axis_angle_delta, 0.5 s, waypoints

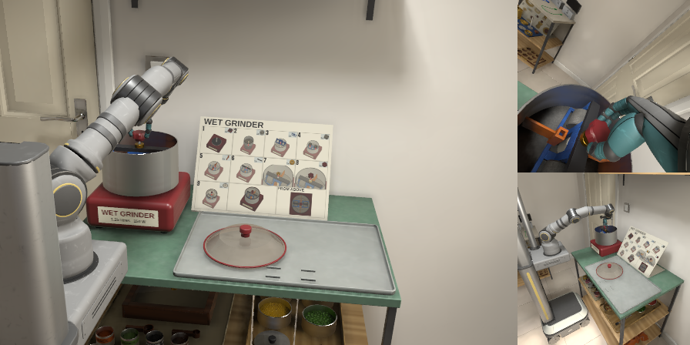R 585 -6 1056, 1 1 -100, 26 97 2, 33, tips 12 16 104, 20 61 105, 6 62 104. Base. Camera -795 -447 1506, 93 6 -37, 8 -100 4

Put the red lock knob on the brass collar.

position: 0.0 0.0 0.7; rotation: -0.76 0.65 -0.09 0.3; gripper: 1.8; thumb: 0.3 1.8 -0.4; index: 0.0 -0.8 -0.2; middle: 0.0 -0.8 -0.3
base: 0.0 0.0 0.0
